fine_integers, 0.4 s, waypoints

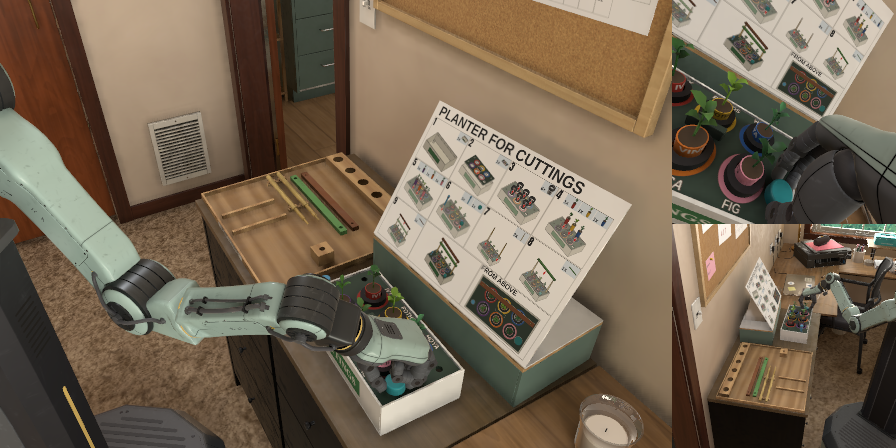R -63 -666 853, 2 -5 -100, 40 -91 5, 25, tips 20 34 148, 31 77 150, 8 79 150, -13 51 68. Base. Camera -651 -656 1604, 79 10 -60, 11 -99 -2
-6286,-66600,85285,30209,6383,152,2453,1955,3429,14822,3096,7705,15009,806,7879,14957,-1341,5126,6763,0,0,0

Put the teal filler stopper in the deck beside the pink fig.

-6291,-66605,85253,30197,6381,136,2805,1942,3236,14860,3071,7803,15001,805,8066,14974,-1341,5020,6764,3,7,0
